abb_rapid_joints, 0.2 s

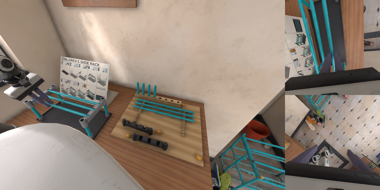R joints 30 107 -17 123 -70 93 -118, 300 -420 266, 0 0 -100, -57 -82 0, 128. L joints 117 128 -97 84 77 -91 -114, 140 738 142, 20 7 -98, -91 -34 -21, 13. Torso joints 395. Base. Head 40 40. Camera 135 54 574, 59 49 -64, 64 -77 0
T_ROB_R: MoveAbsJ [29.6,107.1,-17.2,123.3,-70.2,92.7,-118.3], vmax, fine, tool0;
T_ROB_R: g_MoveTo 128.0;
T_ROB_L: MoveAbsJ [117.2,128.1,-97.4,83.8,77.0,-91.1,-113.9], vmax, fine, tool0;
T_ROB_L: g_MoveTo 13.0;
Set_torso [395.1];
Set_base [0.0,0.0,0.0];
Set_head [40.0,39.9];

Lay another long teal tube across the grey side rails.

T_ROB_R: MoveAbsJ [29.7,107.1,-17.3,123.3,-70.1,92.6,-118.3], vmax, fine, tool0;
T_ROB_L: MoveAbsJ [117.2,128.1,-97.4,83.9,76.9,-91.0,-113.9], vmax, fine, tool0;
T_ROB_L: g_MoveTo 25.0;
Set_head [39.9,39.9];
